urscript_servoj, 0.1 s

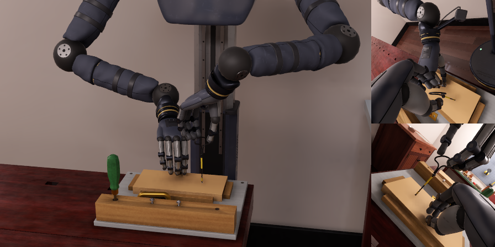R joints 30 29 -89 103 -31 -58 87, 431 -1 37, 36 14 -92, 87 32 38, 1, tips 15 39 123, 21 55 125, 4 55 125, -12 56 122, -27 58 110. L joints 51 28 -65 86 91 -80 -74, 456 59 145, 1 1 -100, 52 85 2, 27, tips 15 -26 125, 21 -68 125, 4 -68 126, -12 -69 121, -27 -71 109. Torso joints 916. Base. Camera 1688 273 652, -91 -19 -36, -20 98 -1
servoj([0.5170, 0.5060, -1.5466, 1.7929, -0.5412, -1.0060, 1.5228]) # right
rq_move(252) # right
set_thumb([0.015, 0.039, 0.123]) # right
set_index([0.021, 0.055, 0.125]) # right
set_middle([0.004, 0.055, 0.125]) # right
set_ring([-0.012, 0.056, 0.122]) # right
set_little([-0.027, 0.058, 0.110]) # right
servoj([0.8983, 0.4944, -1.1368, 1.5057, 1.5875, -1.3969, -1.2934]) # left
rq_move(183) # left
set_thumb([0.015, -0.026, 0.125]) # left
set_index([0.021, -0.068, 0.125]) # left
set_middle([0.004, -0.068, 0.126]) # left
set_ring([-0.012, -0.069, 0.121]) # left
set_little([-0.027, -0.071, 0.109]) # left
set_torso([0.916])
set_base([0.000, 0.000, 0.0000])

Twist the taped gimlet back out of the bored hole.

servoj([0.5132, 0.5024, -1.5496, 1.7737, -0.5430, -0.9980, 1.5287]) # right
rq_move(213) # right
set_thumb([0.014, 0.024, 0.126]) # right
set_middle([0.004, 0.054, 0.125]) # right
set_little([-0.028, 0.058, 0.110]) # right
servoj([0.8719, 0.4813, -1.1430, 1.4677, 1.5623, -1.3596, -1.3075]) # left
rq_move(210) # left
set_thumb([0.015, -0.032, 0.125]) # left
set_index([0.021, -0.064, 0.125]) # left
set_middle([0.004, -0.062, 0.126]) # left
set_ring([-0.012, -0.064, 0.121]) # left
set_little([-0.027, -0.066, 0.109]) # left
